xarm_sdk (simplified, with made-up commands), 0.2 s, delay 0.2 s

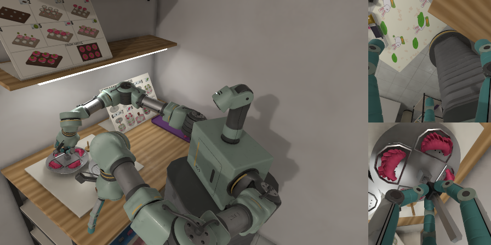R 570 -473 939, 17 -35 -92, 40 -83 39, 15, tips 0 -10 147, 16 7 149, -16 8 149. L 450 49 1105, 0 0 -100, 0 -100 0, 142, tips 0 82 147, 71 -41 147, -71 -41 147. Base. Camera 522 495 1721, -43 -72 -55, -89 43 13
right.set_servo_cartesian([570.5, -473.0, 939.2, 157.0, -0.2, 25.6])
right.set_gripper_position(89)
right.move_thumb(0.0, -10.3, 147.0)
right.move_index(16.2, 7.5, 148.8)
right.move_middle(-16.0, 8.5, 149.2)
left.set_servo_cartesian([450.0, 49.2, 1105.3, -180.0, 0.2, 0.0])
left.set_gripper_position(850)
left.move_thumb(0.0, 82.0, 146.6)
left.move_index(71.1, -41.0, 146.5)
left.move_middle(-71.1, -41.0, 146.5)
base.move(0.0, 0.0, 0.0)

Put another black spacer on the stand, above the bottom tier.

right.set_servo_cartesian([570.2, -472.5, 916.2, 157.0, -0.3, 25.6])
right.set_gripper_position(1)
right.move_thumb(0.0, -9.2, 145.9)
right.move_index(11.0, 6.7, 146.9)
right.move_middle(-10.5, 6.8, 147.4)
left.set_servo_cartesian([449.9, 49.3, 1105.3, -180.0, 0.2, 0.0])
